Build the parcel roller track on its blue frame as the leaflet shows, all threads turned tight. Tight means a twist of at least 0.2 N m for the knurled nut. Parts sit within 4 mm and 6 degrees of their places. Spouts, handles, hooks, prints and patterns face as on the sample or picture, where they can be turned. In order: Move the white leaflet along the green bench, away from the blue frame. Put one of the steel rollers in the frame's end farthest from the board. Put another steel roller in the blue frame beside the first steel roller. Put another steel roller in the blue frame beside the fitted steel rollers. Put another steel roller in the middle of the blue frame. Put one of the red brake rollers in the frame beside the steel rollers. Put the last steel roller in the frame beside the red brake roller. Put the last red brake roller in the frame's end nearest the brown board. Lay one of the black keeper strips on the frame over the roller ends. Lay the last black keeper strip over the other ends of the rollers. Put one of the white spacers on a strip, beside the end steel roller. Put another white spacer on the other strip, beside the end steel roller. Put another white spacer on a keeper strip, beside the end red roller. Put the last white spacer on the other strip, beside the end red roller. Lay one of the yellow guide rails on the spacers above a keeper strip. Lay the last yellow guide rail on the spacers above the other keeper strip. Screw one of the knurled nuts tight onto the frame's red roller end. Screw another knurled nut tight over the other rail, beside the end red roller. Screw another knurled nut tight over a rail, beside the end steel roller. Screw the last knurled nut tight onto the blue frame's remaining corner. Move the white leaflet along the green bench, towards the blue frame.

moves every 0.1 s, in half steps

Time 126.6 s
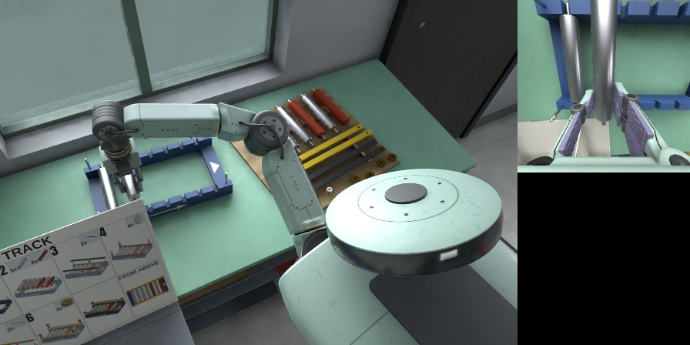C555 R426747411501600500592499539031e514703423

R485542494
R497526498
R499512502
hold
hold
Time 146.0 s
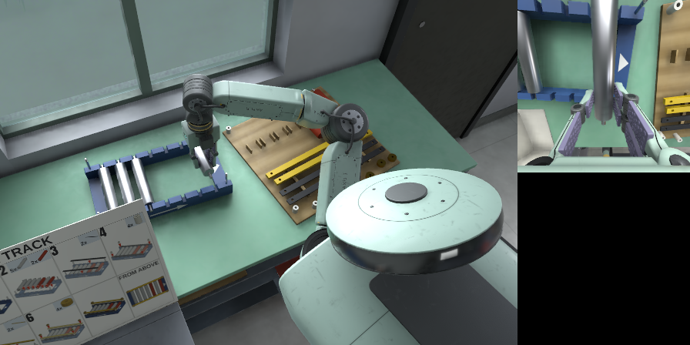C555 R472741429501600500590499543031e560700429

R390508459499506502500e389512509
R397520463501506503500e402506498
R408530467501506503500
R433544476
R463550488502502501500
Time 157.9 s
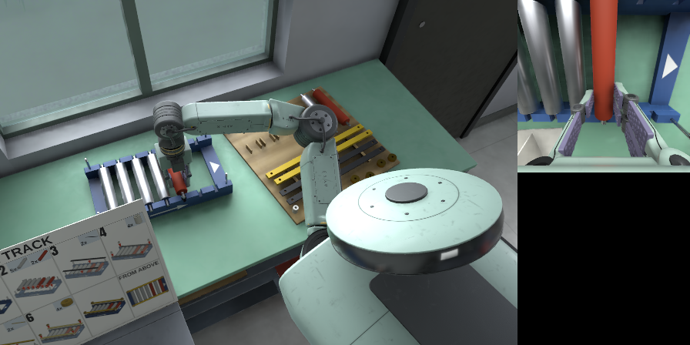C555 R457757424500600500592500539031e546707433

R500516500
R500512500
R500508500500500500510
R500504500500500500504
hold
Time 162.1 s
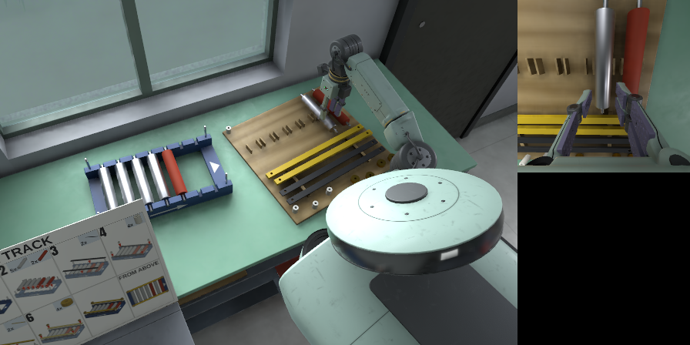C555 R570754493500600500583500556039e609717415

R500500500
R500500500500498500500
hold
hold
R499510502500502500500
R499520502
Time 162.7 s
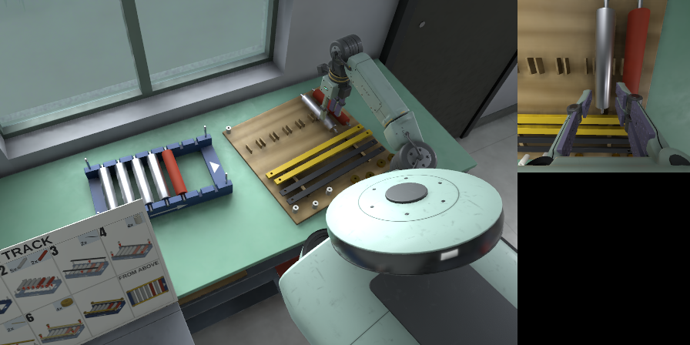C555 R570755493500600500583500556039e609717415

R500532500500502500500
R500534500
R500530500
R498522499
hold
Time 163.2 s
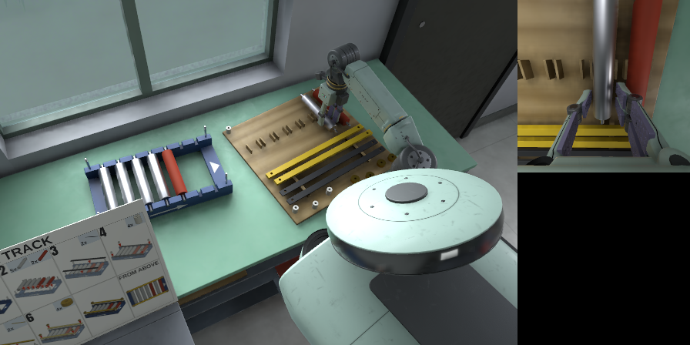C555 R570762493500600500583500556039e610721415

hold
hold
R500500500500500500483
hold
hold
hold
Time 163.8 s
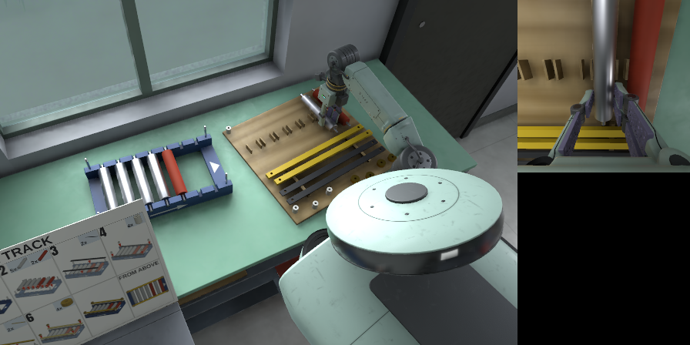C555 R570762493500600500583500556031e611721415

hold
hold
hold
hold
R500490500
R500476500
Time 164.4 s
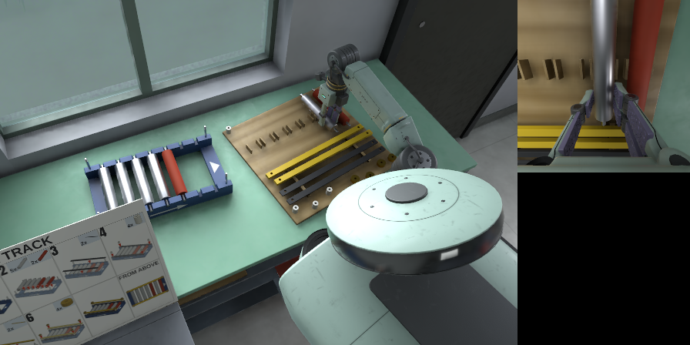C555 R570762493500600500583500556031e610721415

R500448500
R497428496
R480416482502502501500
R460416466
R437438444500504500500
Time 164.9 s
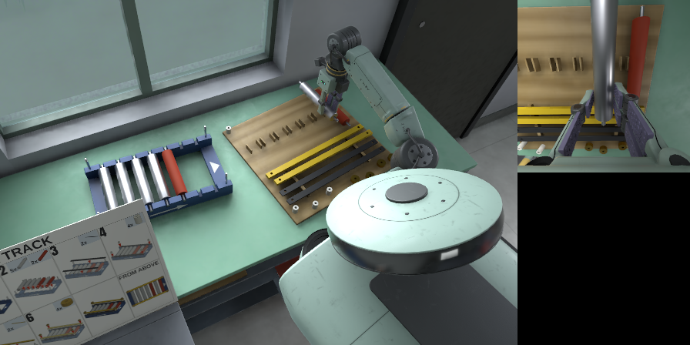C555 R564743488500600501584500555031e608712414

R424462432500504500500
R417486428500506500500
R415496427499506502500
R410500427
R411500429499504502500
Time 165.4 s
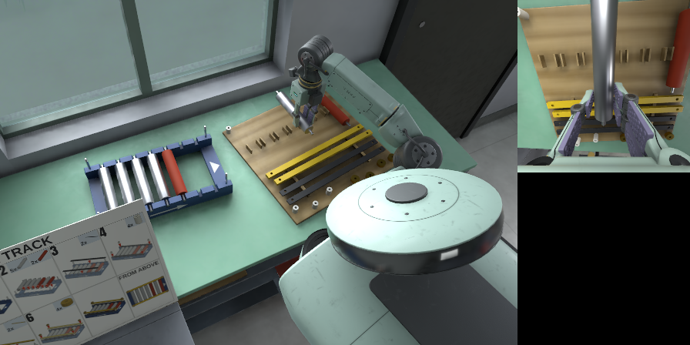C555 R545741471500600501586499551031e607707412

R409500433499506502500
R405500433499506502500
R404500434499506502500
R405500437
R404500442499504502500
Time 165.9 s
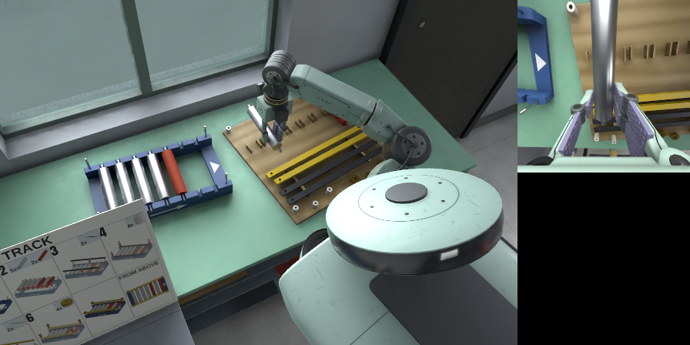C555 R519741453500600500588500547031e600702415

R399500443499506502500
R400500446500506500500e436496537
R400500449500506500500e429512545
R397500451e420504540
R397500454499504502500e417492529
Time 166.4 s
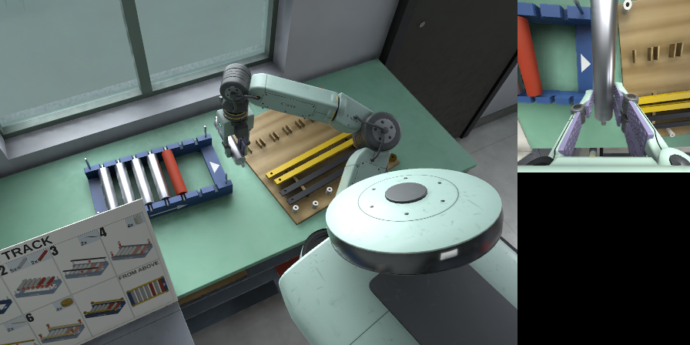C555 R493741440501600500590500543031e582700424

R396502453501504503500e410506534
R400508458502506501500e409514531
R405522460502506501500
R418534466
R445544476501502503500
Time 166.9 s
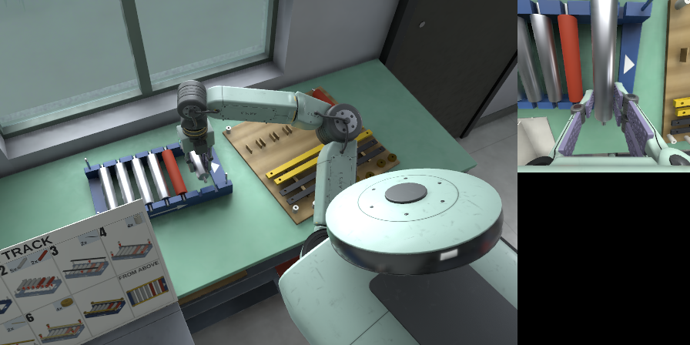C555 R470746429501600501592499539031e560701430

R469546490499502502500
R489538496
R497524498
R500512500
hold
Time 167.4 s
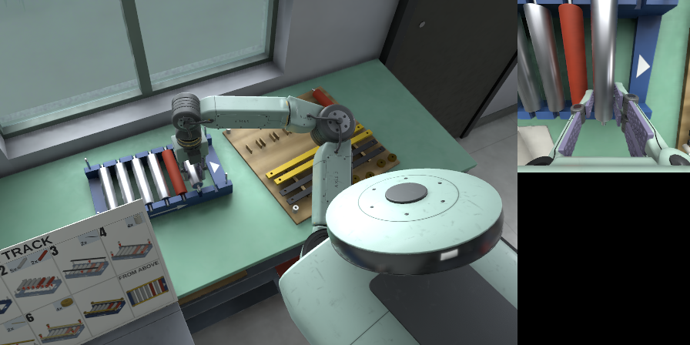C555 R467754429500600500592500539031e557705432

hold
hold
R500498500502500501500
hold
hold
R501508498
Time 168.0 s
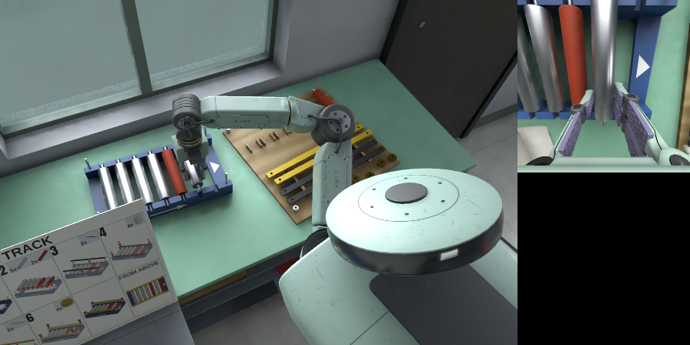C555 R467754429500600500592500539031e557704432

R501518498
R500524500
R500524500
R500518500
R500512500500500500510
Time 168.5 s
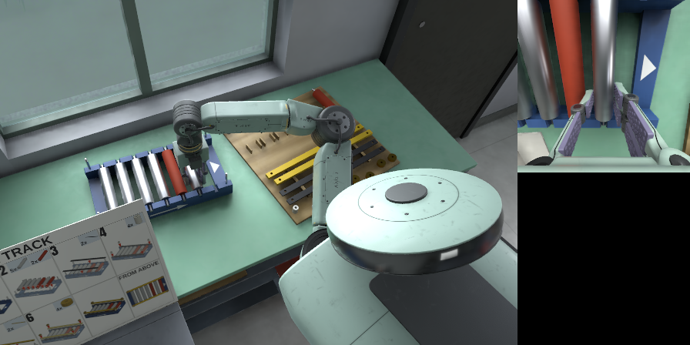C555 R467759428500600500592500539031e557707433

R500504500500500500504
hold
hold
hold
hold
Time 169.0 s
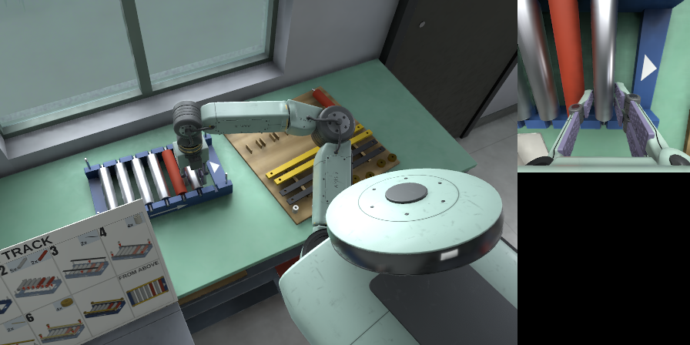C555 R467760428500600500592500539035e557707433

hold
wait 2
R500498500
R500488500
R502474501
R503448502
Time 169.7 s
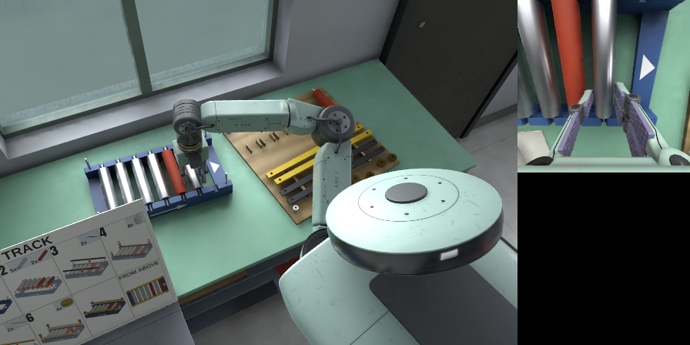C555 R467757428500600500592500539035e557706432

R512430507500500500504
R537426523500498500500
R568438543500496500500
R588462556500494500500
R596482561500494500500
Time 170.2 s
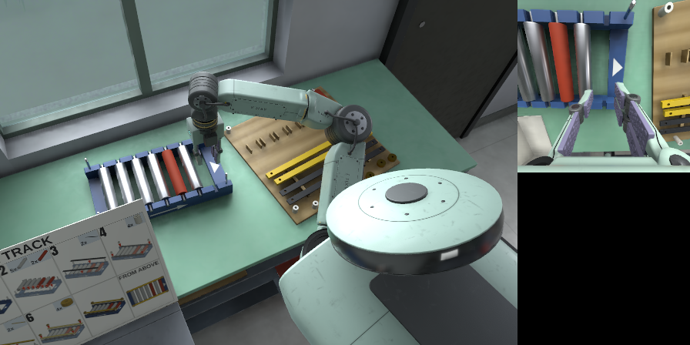C555 R479742436499600500591500541035e568701429

R600496563
R602502564501496498500
R600504563499494497500e570528486
R599504565499494497500e565532486
R597504564500494500500
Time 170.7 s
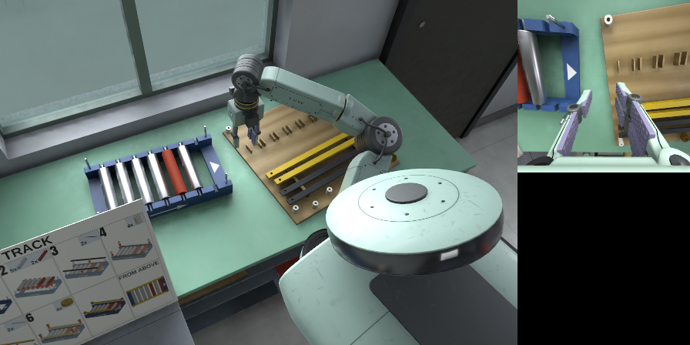C555 R505741452500600500589500545039e587708425

R600504563500494500500
R600504563501494498500e554502469
R600504563501496498500e547488465
R598504562501496498500e540494470
R598502562500494500500
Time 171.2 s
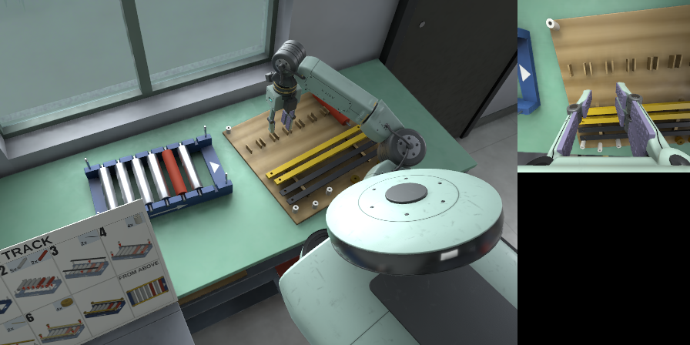C555 R530742468500600500587500549039e600709418

R600504563500494500500
R596504561503494499500
R600504563e518488480
R602504564501496498500e511484485
R600504563501496498500e503492495
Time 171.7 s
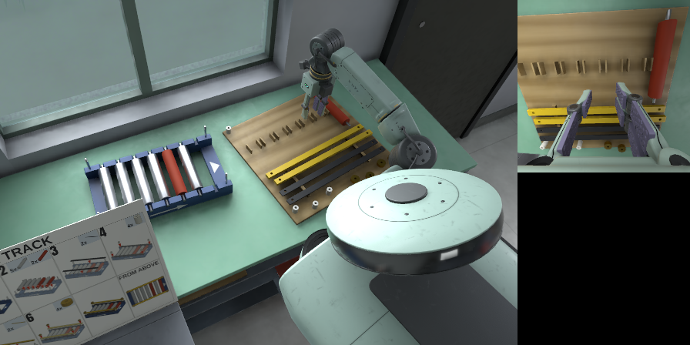C555 R556743484500600500585501553039e606710414

R597510564501494498500
R592518561503494499500
R582526553
R562536542501496498500
R541542530
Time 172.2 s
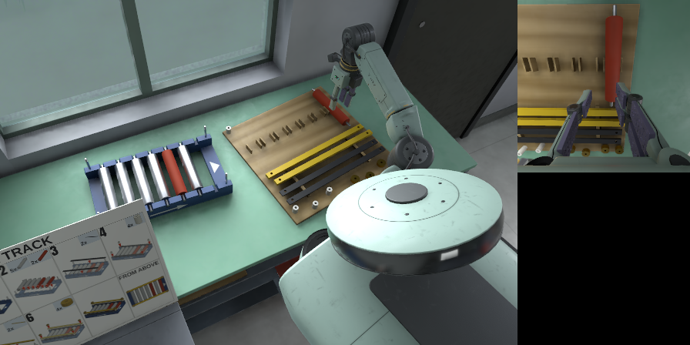C555 R578748498499600500582501557039e606713416

R519538515
R506526506
R500512500
hold
hold
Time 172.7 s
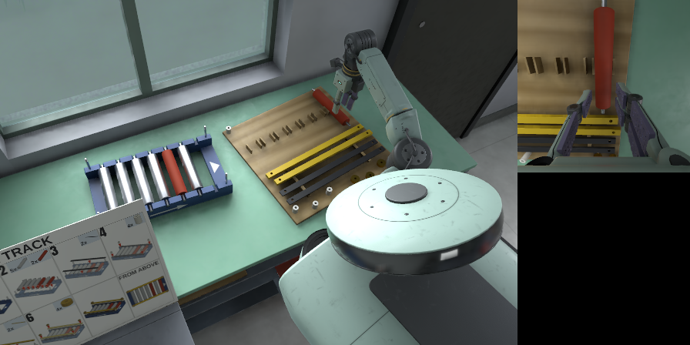C555 R581754500500600500582500557039e606716417

hold
hold
R498510499
R499520497
R501532498500502500500
R500534500
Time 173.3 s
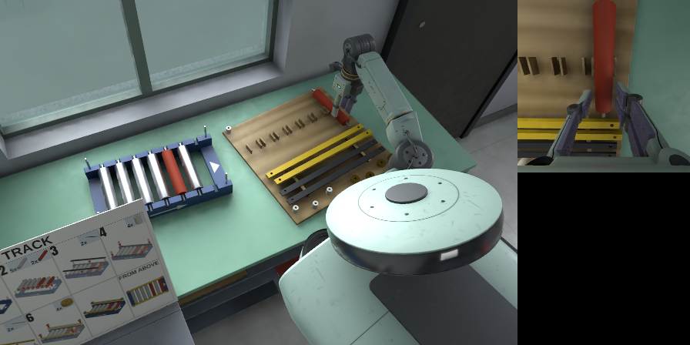C555 R581759500500600500582500557039e608718416

R498530499
R500520500
R500510500
R500504500
hold
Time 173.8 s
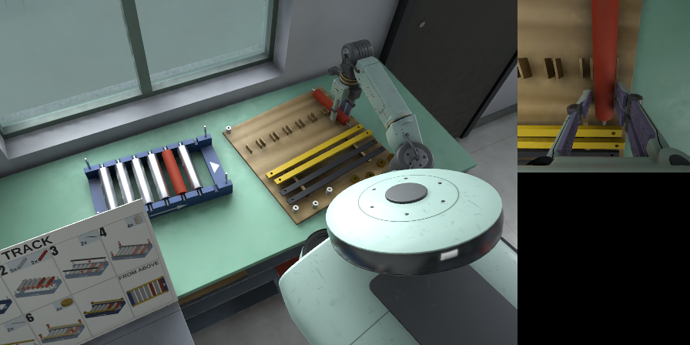C555 R581762500500600500583500556039e609720416

R500500500500500500483
hold
R500500500
hold
hold
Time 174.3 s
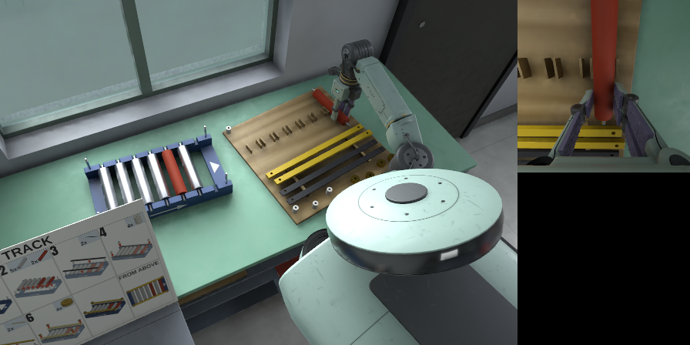C555 R581762500500600500583500556031e609720416

hold
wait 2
R500488500
R500474500
R500448500
R497428496502500501500
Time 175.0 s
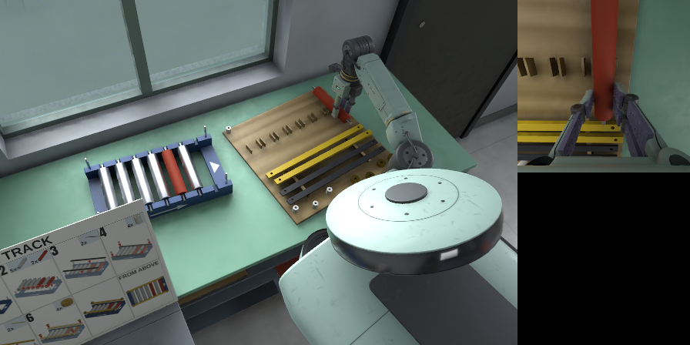C555 R581758500500600500583500556031e607718416

R479416481
R459416463500502500500
R437440444500504500500
R425464430499506502500
R417486423499506502500
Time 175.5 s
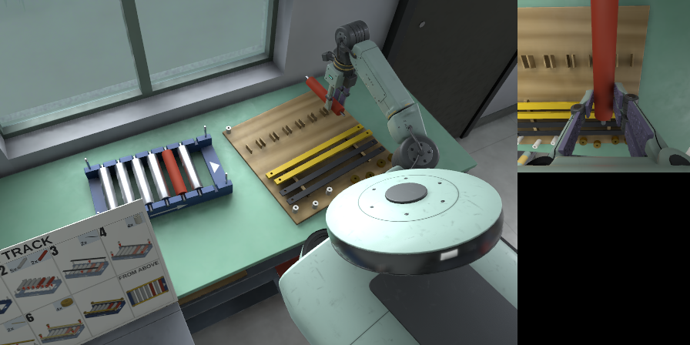C555 R569741489500600501584499554031e607709412

R414496424499506502500
R413500426499506502500
R410500427499506502500
R409500428
R408500432499504502500
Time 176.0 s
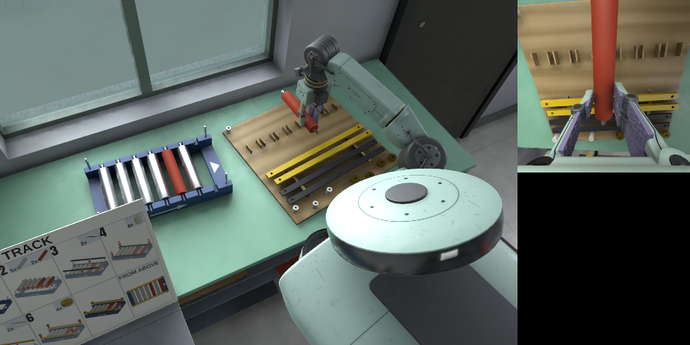C555 R547741470501600501586499550031e609705409

R407500434499506502500
R402500433499506502500e473498524
R400500437499506502500e465512538
R403502441499506502500e458508538
R399500443499506502500
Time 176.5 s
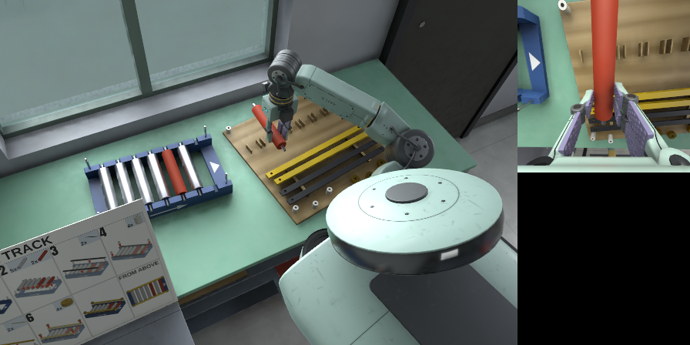C555 R522741454500600500589500546031e601704415

R400498446
R397498447500504500500
R396500448499506502500
R397504451501506503500e422506541
R399508455501506503500e419516542
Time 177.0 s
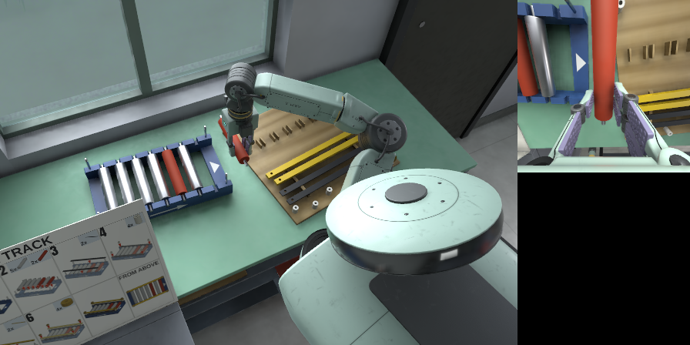C555 R499741442501600500591500542031e583700423

R406522459
R420534467500504500500
R443544475
R468548487e475528520
R490538494e493542521
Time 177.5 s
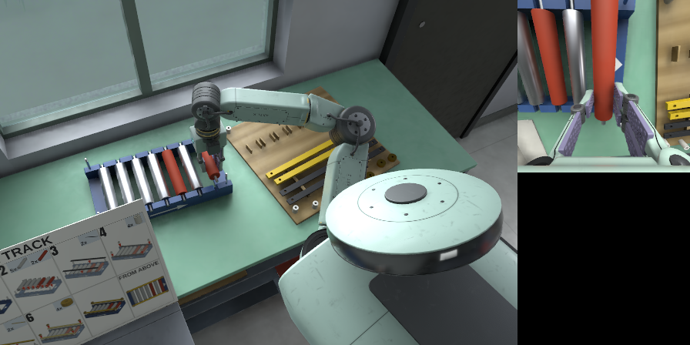C555 R479749433501600500592499539031e568703430

R497524498e499538518
R500510500e500520509
hold
hold
hold
hold
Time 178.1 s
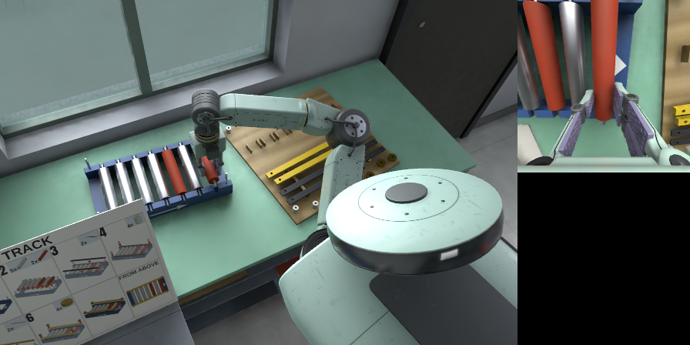C555 R478754433500600500592500539031e567708432

R500504500
R499510502
R501516503
R500518500
R501518498502502501500
